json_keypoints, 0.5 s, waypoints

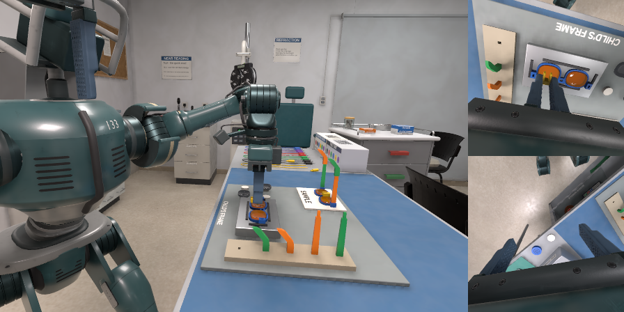R 378 -176 304, 0 0 -100, 0 100 0, 110. L 405 221 84, 0 0 -100, -49 87 0, 13. Base. Camera 662 -257 300, -55 81 -23, 82 57 3
{"right": {"points": [377.9, -175.6, 424.1, 377.9, -240.5, 304.1, 377.8, -110.5, 304.2]}, "left": {"points": [404.0, 220.2, 204.4, 396.4, 235.1, 84.4, 412.7, 206.0, 84.4]}, "base": [0.0, 0.0, 0.000]}

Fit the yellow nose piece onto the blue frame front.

{"right": {"points": [377.7, -175.5, 424.1, 377.8, -240.5, 304.1, 377.7, -110.5, 304.1]}, "left": {"points": [397.0, 260.3, 180.8, 391.4, 269.2, 60.8, 401.2, 251.8, 60.8]}}
